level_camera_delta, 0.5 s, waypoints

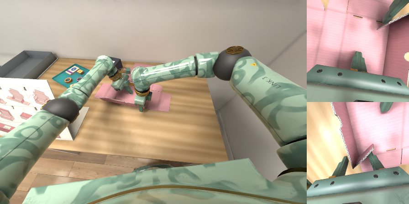R -59 488 304, -6 100 2, 22 0 98, 60. L -146 510 416, 45 88 -11, -25 1 -97, 0. Base. Head -6 57. Camera 528, 0 83 55, 100 0 0

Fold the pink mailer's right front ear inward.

R479501505500500500500 L501507498499500500500 B500500500
